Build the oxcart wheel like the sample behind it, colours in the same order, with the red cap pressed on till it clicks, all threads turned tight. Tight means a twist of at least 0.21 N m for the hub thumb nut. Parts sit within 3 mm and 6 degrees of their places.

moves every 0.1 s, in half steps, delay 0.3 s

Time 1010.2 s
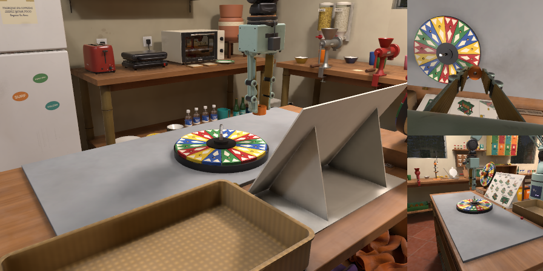C520 R542565510502600501581498559043e571383449

R419502470
R444502480
R468502489
R489506496
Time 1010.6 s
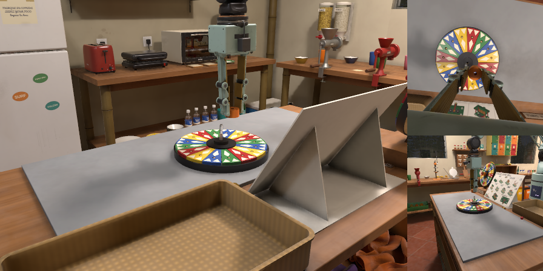C520 R520565502502600501581498559043e557384443

R496510499
R500512500
R500510500
R500506500
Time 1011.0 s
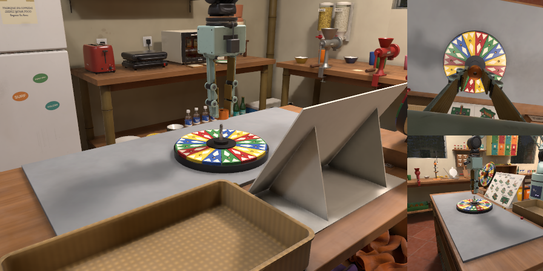C520 R514566500501600500581499559043e552386442

hold
hold
R500502500
R500504500
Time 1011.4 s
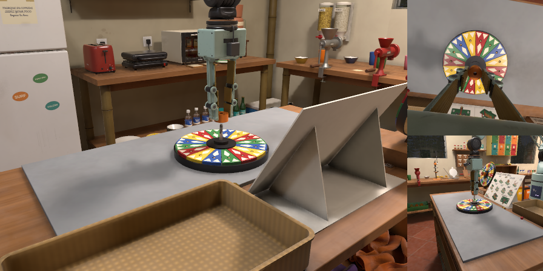C520 R514568500500600500581500559043e551387443

R500510500
R500514500
R500516500
R502514501
R502510501
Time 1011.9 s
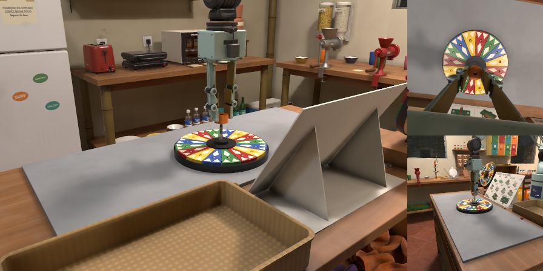C520 R514569499500600500581500559043e551387443

R500506500
hold
hold
hold
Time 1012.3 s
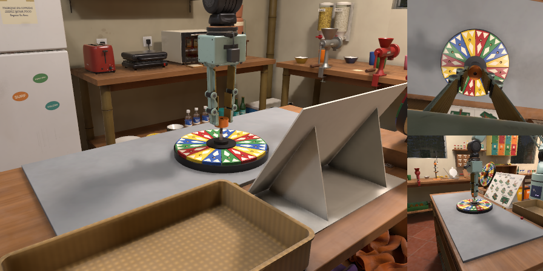C520 R514572500500600500581500559043e550389445

R500504500
R500510500
R500524500
R500536500
R500542500
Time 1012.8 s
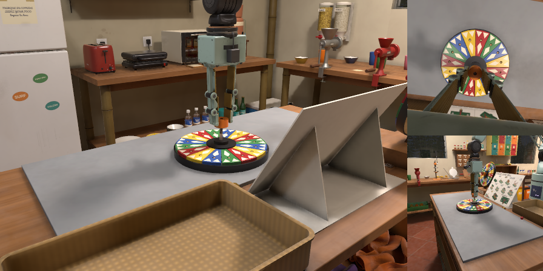C520 R514572500500600500581500559043e550390445

R500540500
R500528500
R500516500
hold
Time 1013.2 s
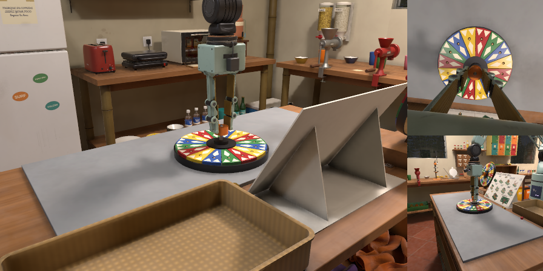C520 R514580500501600500581500559043e548394448

hold
R500500500
hold
R500500500500500500519
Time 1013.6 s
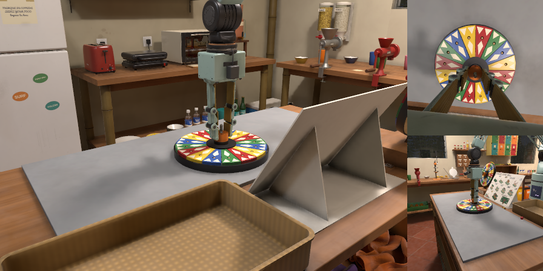C520 R514584500500600500581500559043e547397450

hold
hold
hold
hold
hold
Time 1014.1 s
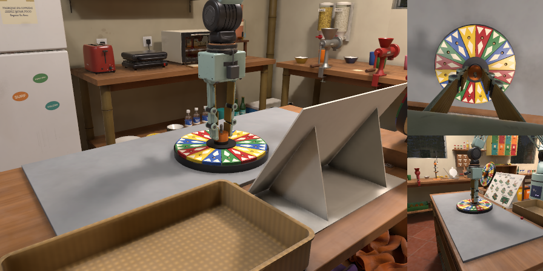C520 R514584500500600500581500559046e547397450

hold
R500494500
R500486500
R501468498
R500454494500500500484
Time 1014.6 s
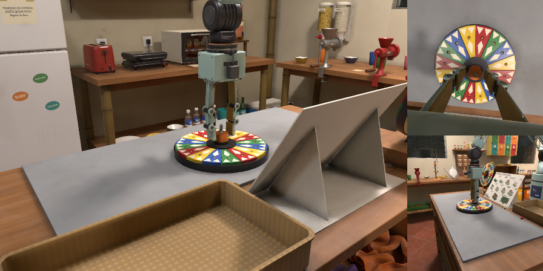C520 R514584500500600500581500559062e547397450

R503444477498500499500
R504440457
R508444432496500499500
R510454411495500496500
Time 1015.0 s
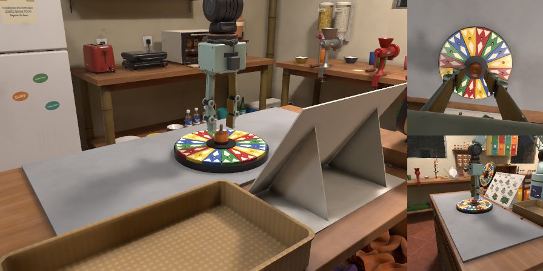C520 R514576498500600501581500559062e549392447

R510474400
R510492394493500495500
R512510395
R512528395493500497500
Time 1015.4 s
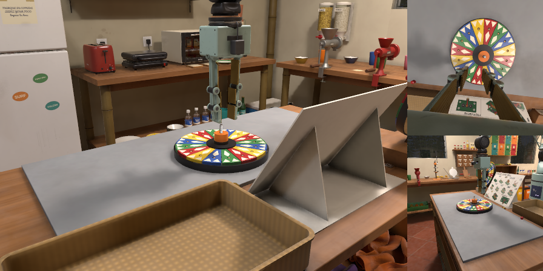C520 R516565483501600500581499559046e551380435

R512540395493500497500
R513546397491500496500
R511550408
R509550424494500498500
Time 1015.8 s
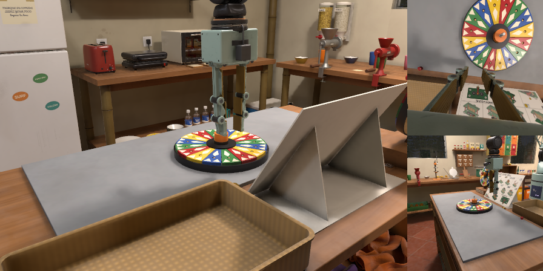C520 R518568460503600498581499559046e548375426

R506548448494500498500
R504548474
R502546490
R501538498
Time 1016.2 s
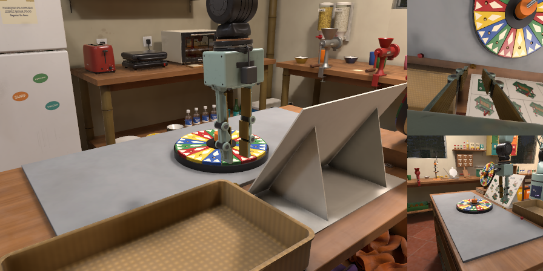C520 R520578441505600495581499559046e539379423

R500524500
R499512502
R500504500
hold
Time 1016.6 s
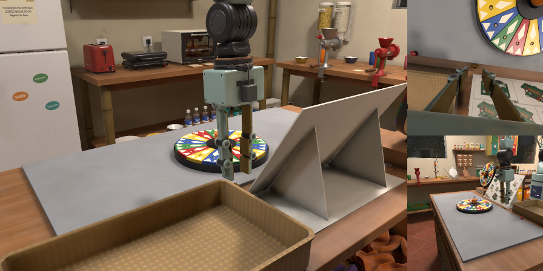C520 R521587439505600493581500559046e533387428

hold
R501502498
hold
R499510497
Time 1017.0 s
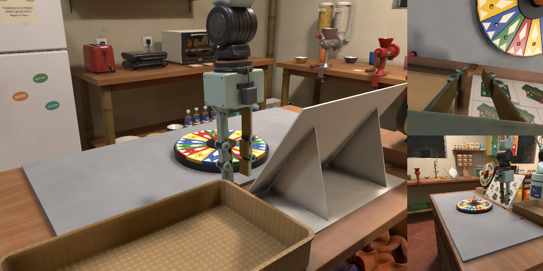C520 R521588439505600493581500559046e532388429

R499516497
R501524498
R501526498
R501526498
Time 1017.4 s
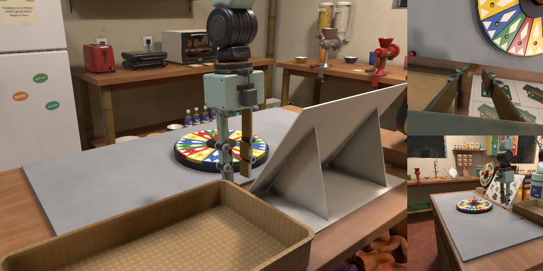C520 R521590438505600493581500559046e532389429

R501524498
R503514499
R500508500
hold
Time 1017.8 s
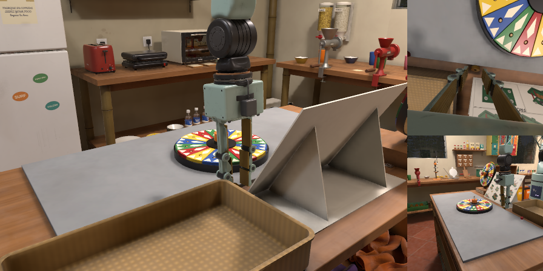C520 R521596438505600493581500559046e529394432

hold
R500500500500500500470
hold
hold
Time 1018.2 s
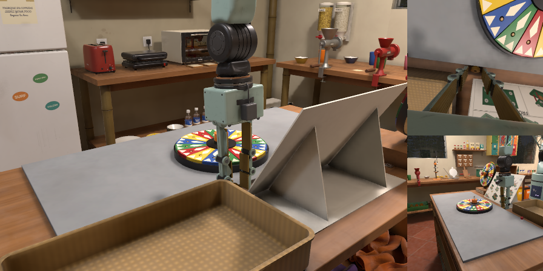C520 R521597438505600493581500559046e527396433

hold
hold
hold
hold
hold
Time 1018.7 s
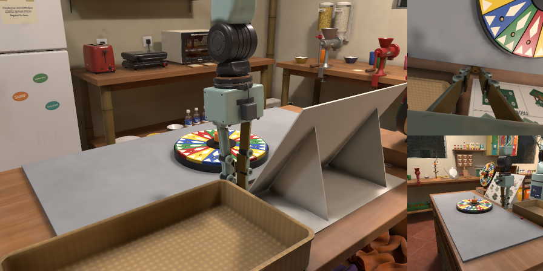C520 R521597438505600493581500559027e527396433

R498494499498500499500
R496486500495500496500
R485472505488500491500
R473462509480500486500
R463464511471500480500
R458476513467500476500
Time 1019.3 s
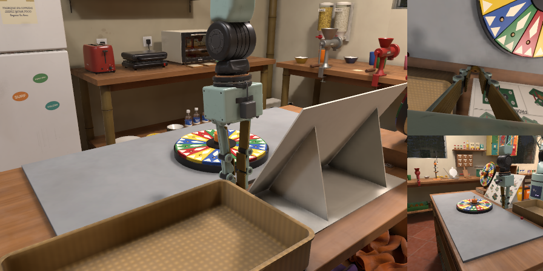C520 R521596438506599492581500559027e528395432

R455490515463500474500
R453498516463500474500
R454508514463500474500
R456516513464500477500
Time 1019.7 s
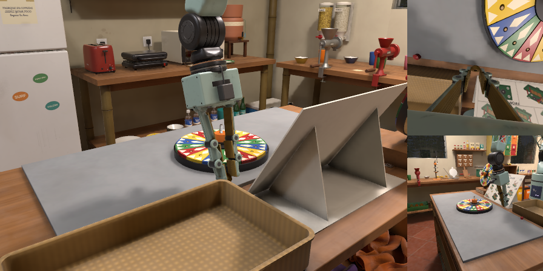C520 R514588440520594474581499559028e526398433

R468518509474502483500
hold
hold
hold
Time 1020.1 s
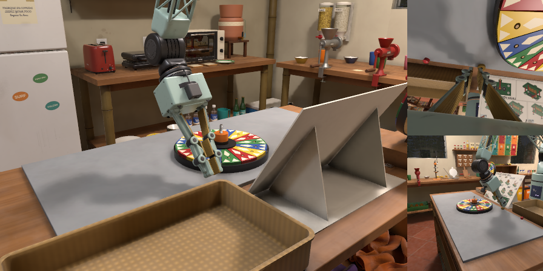C520 R504589443537579451580499560016e515420443

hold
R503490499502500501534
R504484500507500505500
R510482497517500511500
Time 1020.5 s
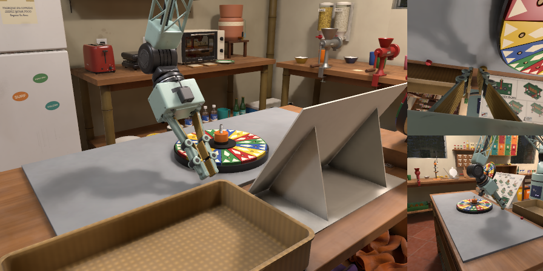C520 R502590444539575447581499559016e513426445

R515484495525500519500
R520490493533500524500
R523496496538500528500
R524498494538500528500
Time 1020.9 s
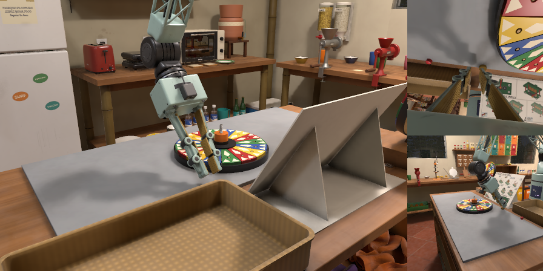C520 R503588443536579451581499559036e515419443

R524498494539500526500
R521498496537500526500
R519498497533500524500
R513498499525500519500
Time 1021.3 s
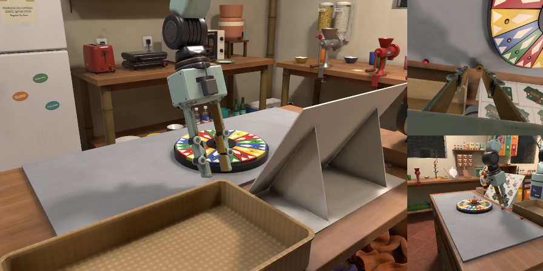C520 R508587442519595474581500559050e525398433

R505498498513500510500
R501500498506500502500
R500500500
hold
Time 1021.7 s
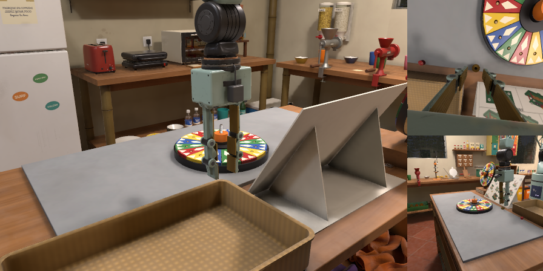C520 R513587441501600497581501558050e530387425

R499500502500500500500
hold
hold
R499500502
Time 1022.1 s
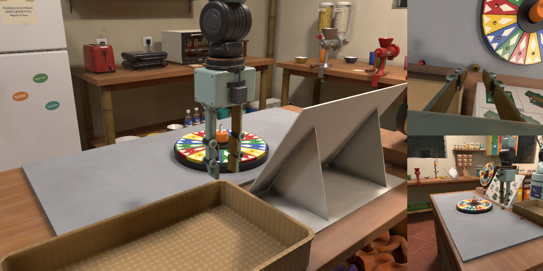C520 R513587441500600500581500558050e530386424

R499504504
R498516506
R497528507
R498536506
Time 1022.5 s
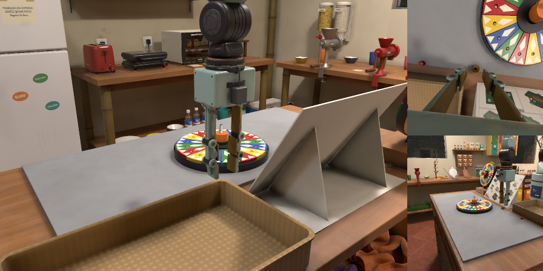C520 R513587441500600500581500558050e530387424

R499536502
R500528500
R500518500
hold
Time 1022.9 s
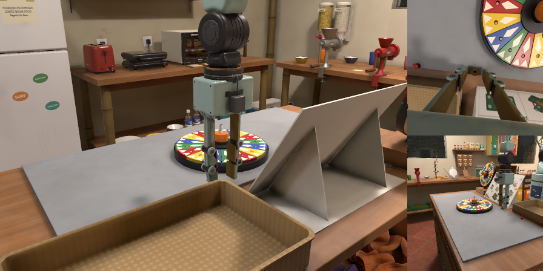C520 R512593442500600500581500558050e528391428

hold
hold
R501500498500500500465
hold
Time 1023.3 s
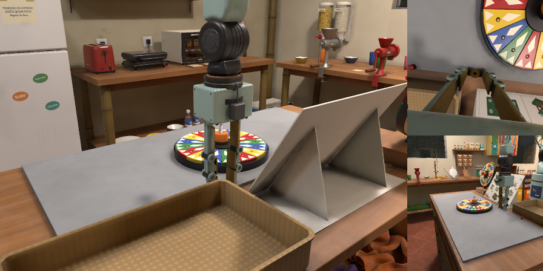C520 R512596442500600500581500558050e525395430

R500500500
hold
hold
hold
hold
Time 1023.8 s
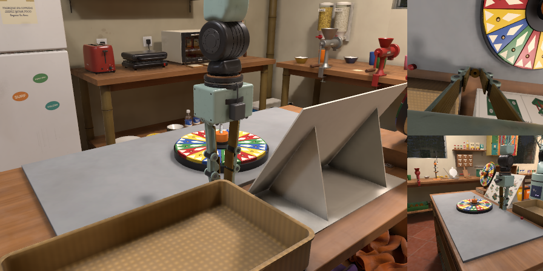C520 R512596442500600500581500558028e525395430

hold
R500494500
R500482500
R501458503500496500500
R501438509500488500500
R501426520498472499500
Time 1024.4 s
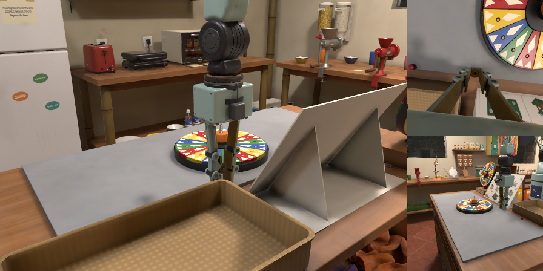C520 R512596442500600500581500558027e526395430

R501422530498456499500
R501422541499442497500
R502428550501432498500
R503450553500428500500
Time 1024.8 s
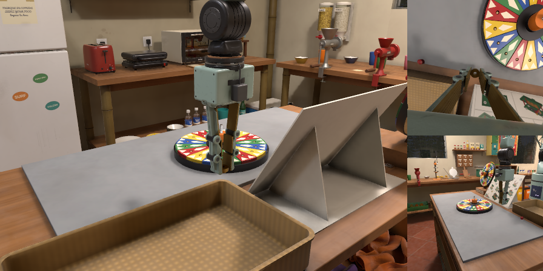C520 R512584444499600500574500567027e533384425

R503470553500426500500
R500486554502426501500
R500496554503426499500
R502502555503424499500
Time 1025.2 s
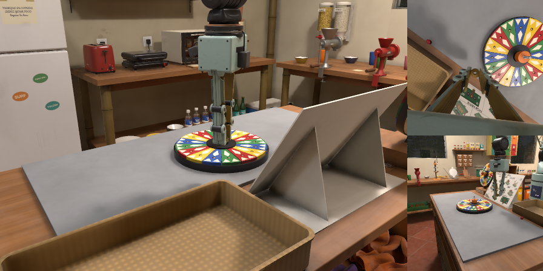C520 R513569454500600499534501594027e544375422

R503502553502424501500
R503500551502426501500
R503500553504426501500
R501500552504424501500
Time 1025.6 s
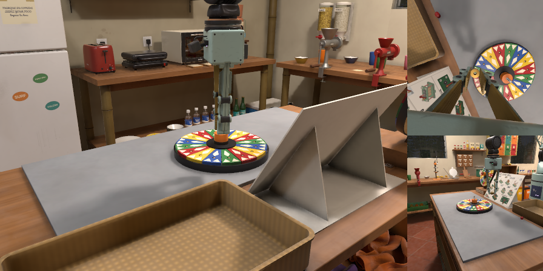C520 R513567466500600499477501597027e547377427

R503500553502424501500
R502500555502424501500
R503500553502426501500
R503500553502426501500
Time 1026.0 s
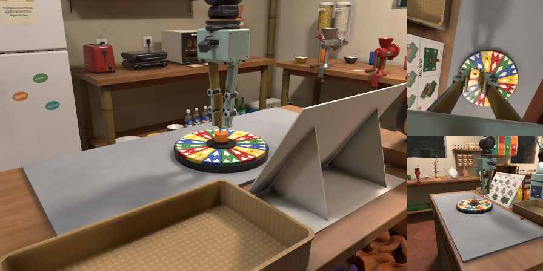C520 R513567477500600499428501569027e549379432

R501500552502426501500
R500500549502428501500
R502500544502436501500
R502500533504452501500
